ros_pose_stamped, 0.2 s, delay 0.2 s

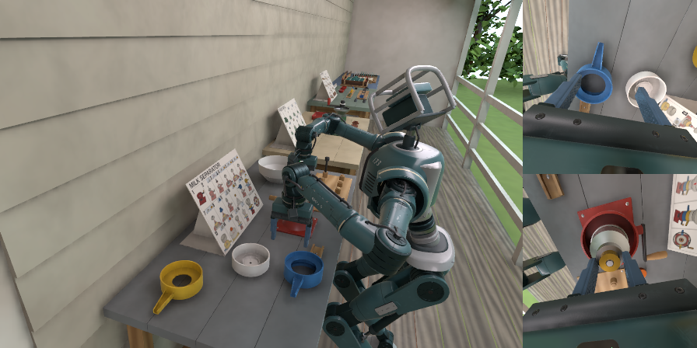R 396 -2 921, 0 -1 -100, 100 0 0, 40. L 332 401 923, 0 0 -100, 100 1 0, 89. Base. Camera 154 1232 1497, 29 -87 -40, -94 -33 4
right_pose: {position: {x: 0.3959, y: -0.0015, z: 0.9206}, orientation: {x: 0.708, y: 0.706, z: -0.003, w: 0.003}}
right_gripper: {position: 0.0401}
left_pose: {position: {x: 0.3324, y: 0.4007, z: 0.9231}, orientation: {x: 0.705, y: 0.709, z: 0.001, w: 0.001}}
left_gripper: {position: 0.0891}
base: {forward: 0.0000, left: 0.0000, turn_left: 0.000}

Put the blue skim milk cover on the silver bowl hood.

right_pose: {position: {x: 0.3960, y: -0.0016, z: 0.9376}, orientation: {x: 0.707, y: 0.707, z: -0.003, w: 0.003}}
right_gripper: {position: 0.0436}
left_pose: {position: {x: 0.3355, y: 0.3866, z: 0.9091}, orientation: {x: 0.717, y: 0.697, z: 0.001, w: 0.001}}
left_gripper: {position: 0.0491}
